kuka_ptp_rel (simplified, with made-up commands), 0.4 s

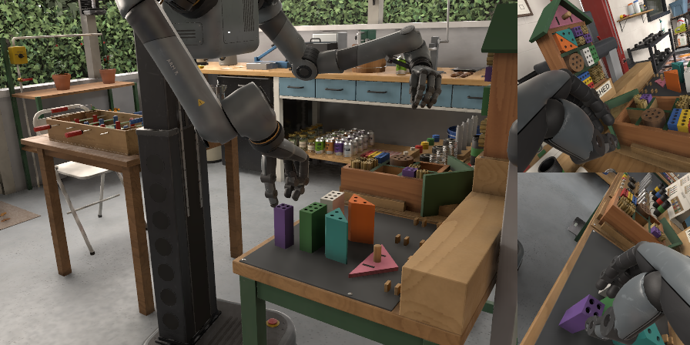R joints 55 98 -113 103 -11 32 53, 377 -366 109, 0 1 -100, 33 94 1, 36, tips 17 20 124, 26 73 125, 6 73 125, -13 40 67. L joints 18 33 0 89 93 -79 -44, 570 204 211, -7 -53 -85, -52 74 -42, 10, tips 17 -34 123, 25 -60 124, 6 -60 125, -14 -60 121. Torso joints 784. Base. Camera 702 -1224 441, -38 88 -29, 92 39 -3

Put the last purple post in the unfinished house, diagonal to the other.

R: PTP_REL {A1 -17.36, A2 -0.01, A3 19.89, A4 -1.30, A5 -6.44, A6 1.50, A7 5.39}
R: GRIP(36.2)
L: PTP_REL {A1 -0.04, A2 -0.05, A3 -0.04, A4 -0.05, A5 -0.04, A6 0.05, A7 -0.10}
L: GRIP(9.5)
SET_torso({t1 1.0})
